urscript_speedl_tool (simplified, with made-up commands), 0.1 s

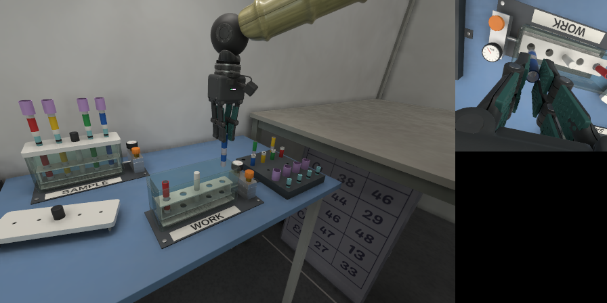R 0 177 529, 0 100 -1, -82 -1 -57, 15. Camera 1244, 2 40 92, 100 -6 0

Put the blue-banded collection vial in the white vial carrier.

speedl(in_tool([0.000, 0.000, 0.112, 0.00, 0.00, 0.00]), a=5)
rq_move(234)
